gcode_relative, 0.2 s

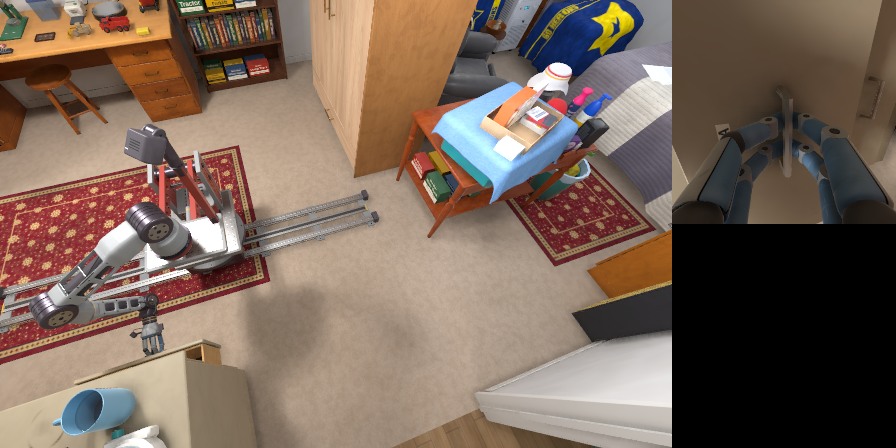R 700 -237 445, 97 0 -26, -26 -1 -97, 0, tips 18 0 144, 18 5 147, -18 6 146, -18 -3 144. Base. Camera 1063 492 1905, -46 18 -87, 32 95 2

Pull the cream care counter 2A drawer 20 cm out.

G91 G1 X-29.7 Y-0.3 Z-0.2
